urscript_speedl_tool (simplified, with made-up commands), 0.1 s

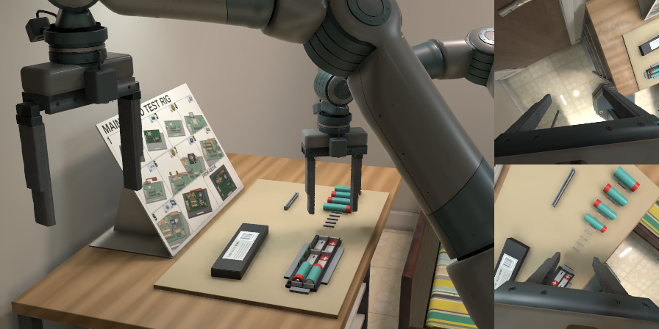R 174 536 1328, 0 100 -1, 99 0 12, 81. L -193 292 765, 0 100 0, 59 0 81, 128. Base. Camera 599, 0 32 95, 100 1 0

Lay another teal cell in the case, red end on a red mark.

right: speedl(in_tool([0.152, 0.033, 0.006, 0.00, 0.01, 0.74]), a=5)
right: rq_move(94)
left: speedl(in_tool([0.000, 0.000, 0.000, 0.00, 0.00, 0.00]), a=5)
left: rq_move(0)
set_base([0.000, 0.000, 0.00])
